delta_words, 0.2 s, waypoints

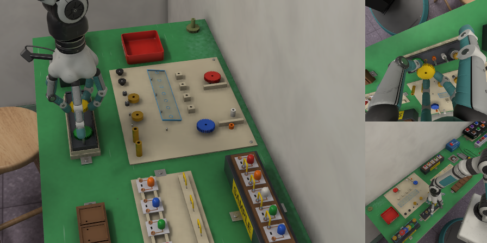R -219 817 984, 0 100 0, 88 0 48, 36, tips 0 -26 147, 98 -32 141, 15 21 147, -15 22 147, -104 -34 137. Base. Camera 904, 1 66 75, 100 -1 0

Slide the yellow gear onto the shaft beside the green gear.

R down 7 tipaway 0 close 15t500504499i500500500m499498499r502496499l499500499
